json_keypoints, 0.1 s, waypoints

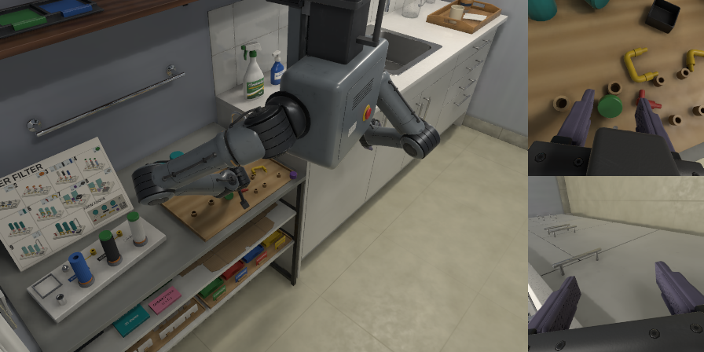R 19 -593 66, -4 -71 -70, -2 70 -71, 94. L 358 23 67, 52 -41 -75, -61 -79 1, 54. Base. Camera -387 925 1118, 41 -64 -65, -84 -54 0
{"right": {"points": [23.6, -507.5, 150.1, 19.5, -633.1, 106.9, 17.6, -553.3, 25.5]}, "left": {"points": [295.7, 71.4, 157.4, 335.7, -6.5, 67.5, 380.8, 52.2, 67.1]}, "base": [0.0, 0.0, 0.000]}

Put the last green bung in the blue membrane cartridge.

{"right": {"points": [23.3, -506.9, 149.5, 19.2, -632.4, 106.3, 17.3, -552.7, 24.9]}, "left": {"points": [297.5, 73.1, 127.1, 337.8, -3.8, 36.3, 382.5, 55.1, 36.4]}, "base": [0.1, 0.0, 0.000]}
